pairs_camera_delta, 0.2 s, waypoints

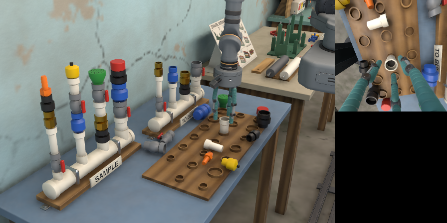R 223 19 1483, 0 90 43, -100 0 0, 58. Base. Camera 1504, 0 -90 -43

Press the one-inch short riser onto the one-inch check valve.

position x=-1 y=+14 z=+7 rotation rx=-0.3 ry=-0.3 rz=+0.6 | base forward=+0 left=+0 turn_left=+0.0
